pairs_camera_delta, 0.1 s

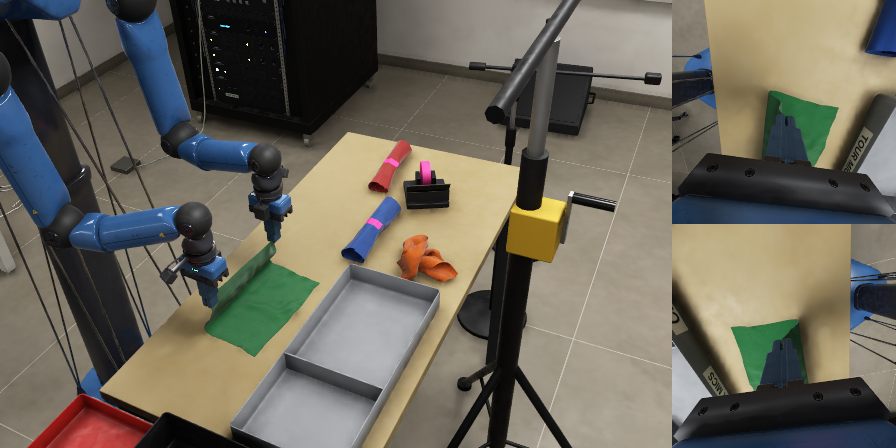R -281 168 1542, 4 79 61, -87 -28 42, 2. L -154 28 1715, 3 79 61, 86 28 -41, 2. Base. Camera 1165, -6 -80 -60

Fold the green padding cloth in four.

R: position x=+17 y=+14 z=-2 rotation rx=+1.0 ry=-0.9 rz=+1.9 grip=-2 | L: position x=+18 y=+14 z=-3 rotation rx=+1.2 ry=-0.6 rz=+1.6 grip=-2 | base forward=+0 left=+0 turn_left=+0.0
